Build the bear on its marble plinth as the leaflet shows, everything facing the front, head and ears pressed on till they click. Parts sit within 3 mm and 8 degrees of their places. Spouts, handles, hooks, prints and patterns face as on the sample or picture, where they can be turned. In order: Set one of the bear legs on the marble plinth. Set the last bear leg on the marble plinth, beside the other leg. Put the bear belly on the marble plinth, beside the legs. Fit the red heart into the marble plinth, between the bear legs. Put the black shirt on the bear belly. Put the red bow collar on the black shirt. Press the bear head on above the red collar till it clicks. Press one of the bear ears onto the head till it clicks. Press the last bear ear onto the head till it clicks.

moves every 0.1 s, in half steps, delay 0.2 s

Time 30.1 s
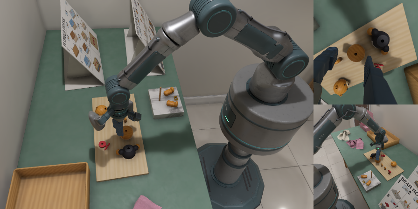C550 R480729400500600501446501416069e548600419

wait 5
R502498503
hold
hold
R502496503
hold
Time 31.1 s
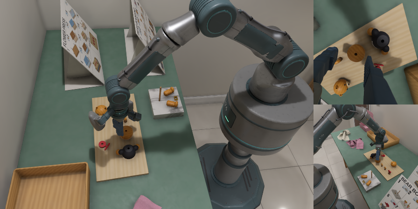C550 R480730400500600501446501416069e548600419

hold
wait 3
R502504499
R502512499499500498500
R503524501
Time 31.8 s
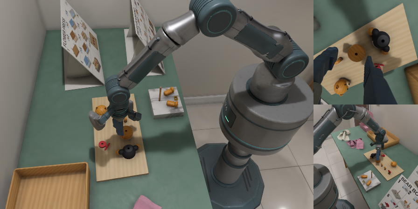C550 R480730400500600501446501416069e548600419

R503532501499500498500
R503536501
R503536501
R501530502
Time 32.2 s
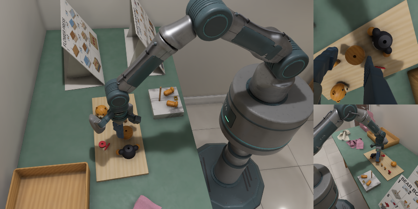C550 R480736400502600501446502416069e546604418

R501524502
R502516503
R503510505
R503504505
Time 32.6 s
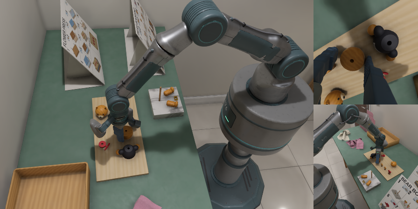C550 R480742400502600501446502416069e544608418

hold
hold
R503496501500500500460
R503496501500500500460
R503496501500500500460
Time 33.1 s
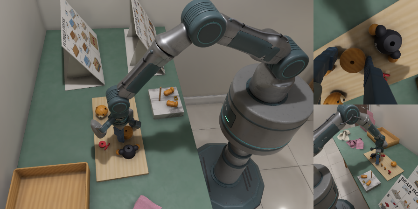C550 R480743401502600501446502416069e543608418

R501498502
R501498502498500501460
R501498502500500500490
R501496502500500500490
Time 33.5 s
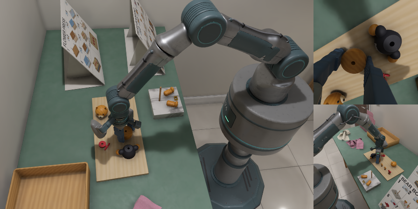C550 R480743401501600501446501416055e543608418

R503498501500500500490
hold
hold
R501496502
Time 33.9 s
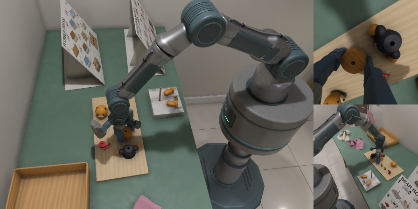C550 R480743401502600501446501416055e543608418

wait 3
R503482501500498500500
R505462504500494500500
R513438513500488500500
R526424526500482500500
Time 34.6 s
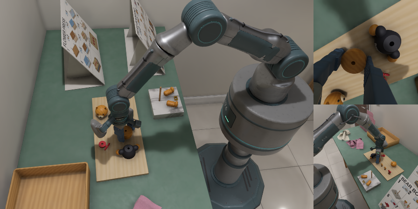C550 R480740401501600501447501415055e544606418

R542422545500480500500
R556428561499480498500
R565438573501478497500
R569444574501476497500
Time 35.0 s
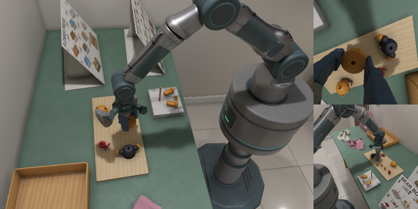C550 R488725408501600500459501409055e553592424

R570446571502470499500
R570448566502466499500
R571456571501464498500
R573466576502464498500
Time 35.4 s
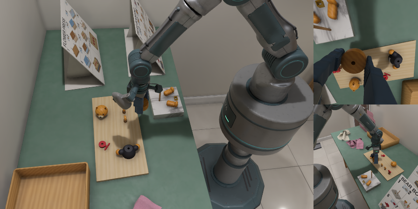C550 R501715422501600501477501403055e564579432

R572478584502466498500
R571488586502468498500
R559502572502470498500
R541510553502472498500
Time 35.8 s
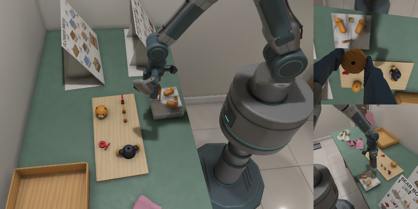C550 R515710438501600501501501400055e574571440

R522510528502476498500
R511508511500484500500
R504504501500492500500
hold
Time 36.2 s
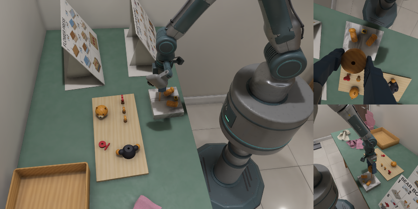C550 R521712445502600501518501402055e576570443

hold
R502496500
hold
hold
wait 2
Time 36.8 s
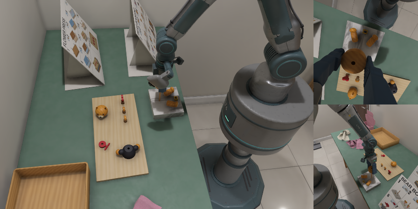C550 R521712445502600501519501402055e576570443

hold
hold
hold
R502498498
R503498496
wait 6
R502500500
R502504500502500502500
R502506500
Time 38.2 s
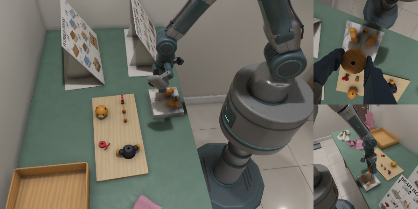C550 R521712445502600501519501402055e575570443

R502508500
R500510500
R502516500
R502534500
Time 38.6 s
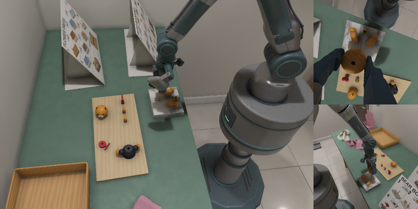C550 R521714445501600502519502402055e574571443

R502552500
R500562500
R500560498
R502560498
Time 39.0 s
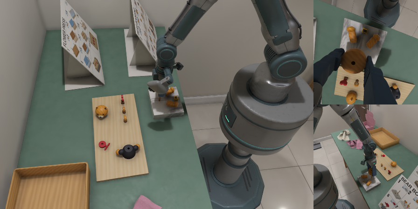C550 R521722445501600502519501402055e567576443

R502558500
R502542500
R502522500
R502506500
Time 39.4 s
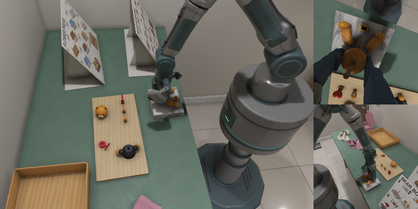C550 R521735445501600502519501402055e559583443

R502504500
hold
hold
R502502500500500500510
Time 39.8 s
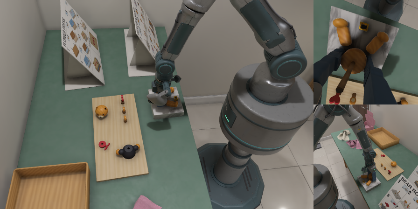C550 R521737445501600502519502402055e558584443

hold
hold
hold
R502498498
R502494498
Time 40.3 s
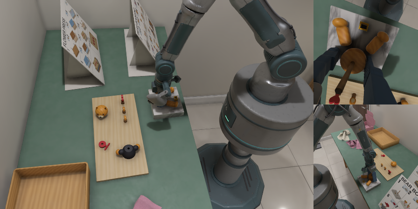C550 R521737445501600502519501402065e558584443

R503484496
R502470498
R502462498500494500500
R500462500500484500500
R487466501500468500500
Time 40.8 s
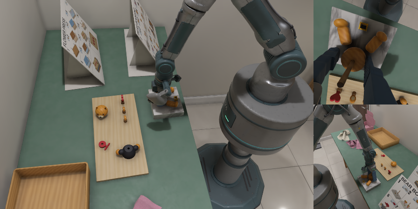C550 R521733445501600502519502402065e561581443

R471468501500450500500
R447474502501436498500
R424480504501432498500
R407490508501430498500
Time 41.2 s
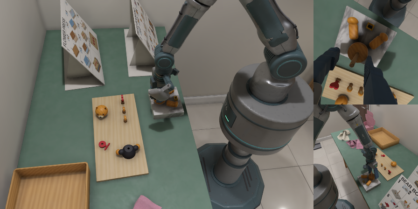C550 R517727445500600502544501410065e563579443

R402498516500430500500
R410504521500430500460
R415506525500432500460
R419504522500432500460
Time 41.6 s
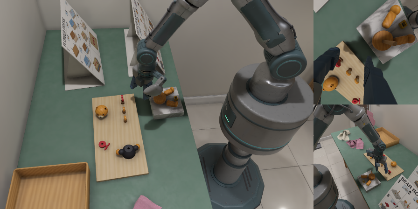C550 R498726447501600502581500441065e556587444

R425500518501430502471
R438500511501432502500
R460504504502436502500
R480508502502448500500
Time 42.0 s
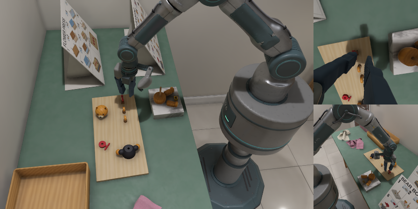C550 R482727451501600501599500485020e549595446

R492508500500462500500
R498504500500478502500
R502502500500490502500
hold
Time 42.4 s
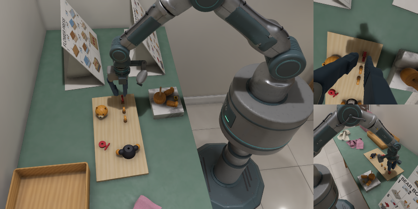C550 R478729452501600501598499518020e547598447

hold
hold
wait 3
R504504499500500498500
R506512499498500498500
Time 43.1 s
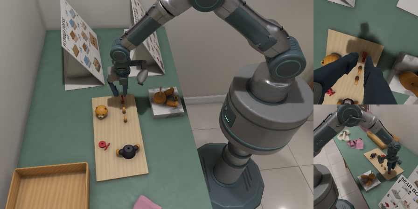C550 R478729452500600501598500521020e547598447

R504524499497500497500
R504532501
R502536500
R502534498
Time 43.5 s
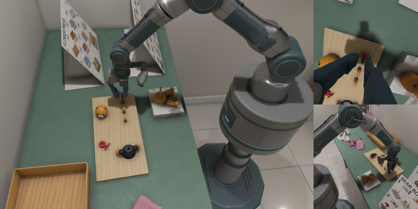C550 R478734452502600500598499521020e545601447

R498524498
R498514498
R500504498
R502500498
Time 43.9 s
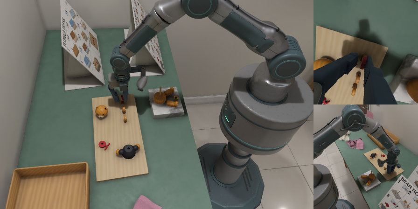C550 R478740452502600500598499521020e542605447

R502498500500500500480
hold
hold
hold
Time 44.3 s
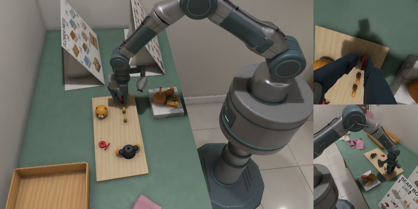C550 R478740452502600500598498521013e542605447

hold
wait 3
R504486499
R504474499
R508462500
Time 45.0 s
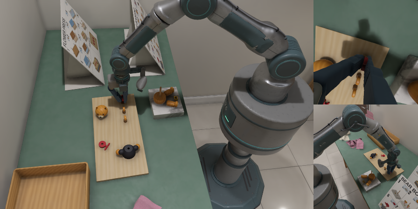C550 R478740452501600500598499520007e542605447

R518456502
R539444510
R563432519
R584430528
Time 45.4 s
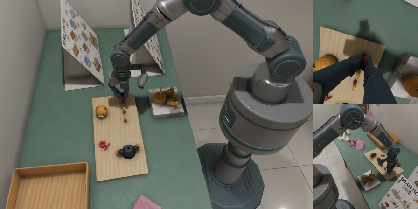C550 R480733452501600500598499521007e547597448

R594434530500502498500
R598440531
R600446531
R607456528503500496500
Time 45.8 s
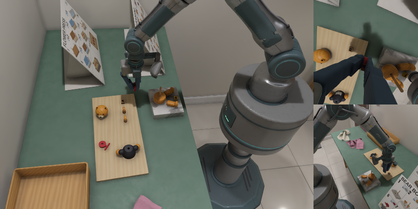C550 R496720457501600500598499520007e561582450

R610466522
R613482506
R612502491
R600528477
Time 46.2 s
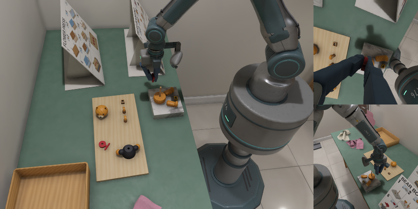C550 R517712463501600501598499520007e576570452

R585548470
R563566471
R543574478
R523564486
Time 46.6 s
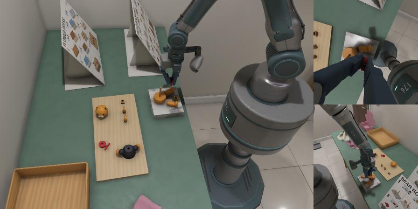C550 R536718458502600501598498520007e577570450

R510544492
R505522497500502500500
hold
hold
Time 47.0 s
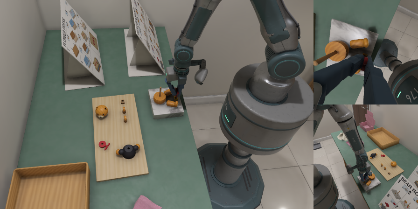C550 R540730456502600501598497520007e569575450

hold
hold
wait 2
R502498500500498500500
R500500500498498500500
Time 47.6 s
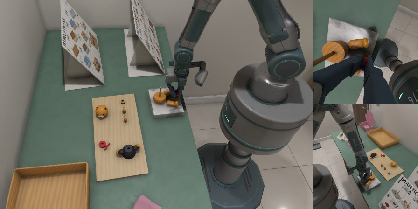C550 R540730456503600501598497519007e568575450

R500504500
R502508500
R502510500
R502512500
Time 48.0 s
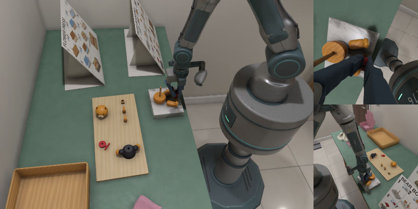C550 R540731456503600500598497520007e567576451

R502512500
R502508500
hold
hold
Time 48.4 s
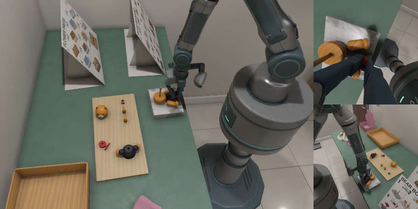C550 R540734456503600500598497520007e565578451

R502500500500500500510
hold
hold
hold
hold
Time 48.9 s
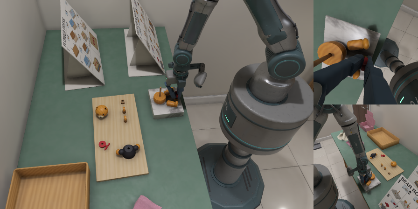C550 R540734456503600500598497520017e565578452

R502494498
R504488499
R504476499
R504464499
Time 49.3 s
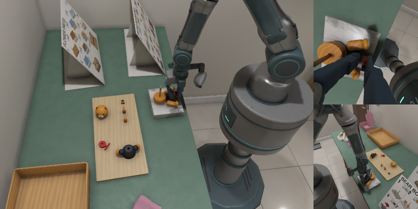C550 R540733456503600500598497520017e566578452

R504462499500504500500
R507466495500508500500
R518478481500520500500
R528490464500530502500
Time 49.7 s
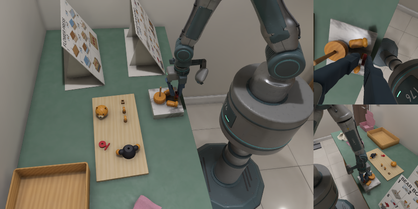C550 R540727456503600500598497517017e572573451

R527498445500538502500
R518502429500540502500
R496504412498542500500
R475506402498542500500
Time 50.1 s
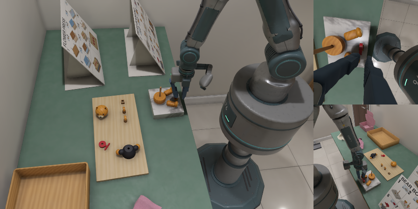C550 R545726446502600500600498493017e574571444

R451504396498538500500
R438500395498536502540
R427498398499534502540
R424496404499534503540
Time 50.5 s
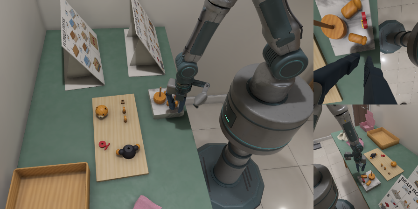C550 R536727426501600500594499467017e571574432

R418496406498534501540
R416494409496536502533
R417492414497538502500
R420492418497540502500
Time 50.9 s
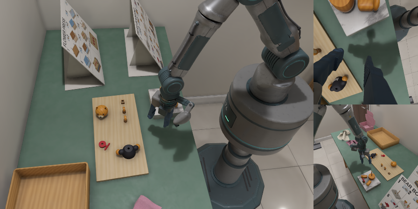C550 R520727407501600501584500445063e566580422

R427492422498542501500
R431492430500542503500
R436492437500542503500
R442496442499542502500
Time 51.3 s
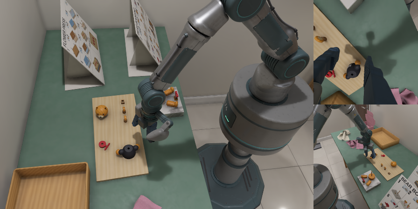C550 R505726392500600501565500424066e561587414

R447502451499540502500
R454506457499534502500
R469512470499524502500
R482518483499516502500
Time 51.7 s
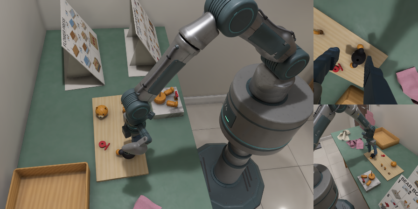C550 R494727381500600501541501409066e556595408

hold
R497504501
R501496503499500502500
R501498503
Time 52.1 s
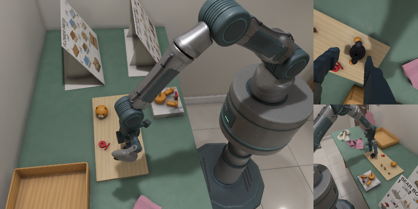C550 R491729378500600501535501406066e554598407

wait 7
R501496503
R500496504
hold
R503496503
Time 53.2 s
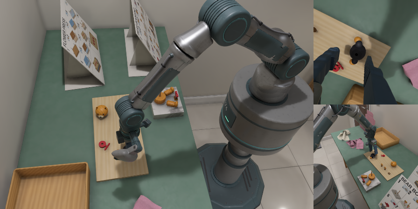C550 R491729378499600501535501406066e554598407

hold
hold
hold
hold
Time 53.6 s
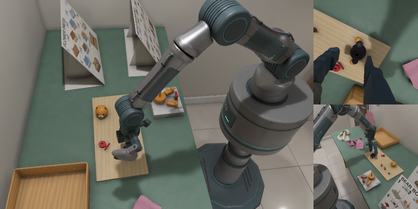C550 R491729379499600501535501406066e554598407

hold
R504504501499500497500
R504512500
R504524501499500497500
R502530501499500497500
R502536501
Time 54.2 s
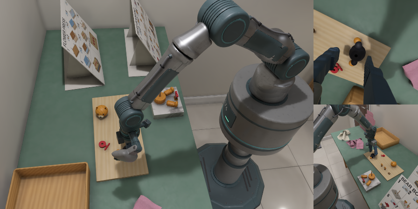C550 R491732378501600501535500406066e553600406

R502536501
R504530501
R503524503
R501516504
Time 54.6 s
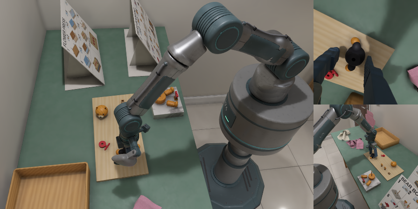C550 R491740378502600500535500406066e550605405

R500510506
hold
hold
R502498501499500502460
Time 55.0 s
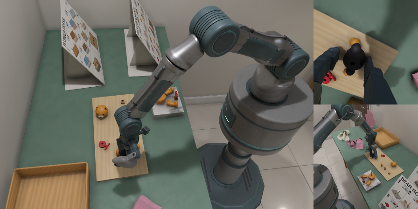C550 R491742379502600500535500406066e549607405

R502498501500500500460
R501498503500500500460
R501496503500500500460
R501496503499500502490
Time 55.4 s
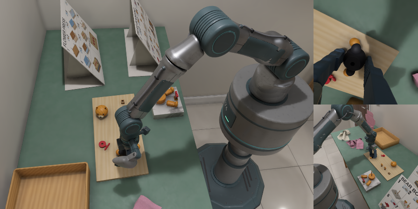C550 R491743379502600500535500406053e549607405

R502496501500500500490
R502496501500500500490
hold
hold
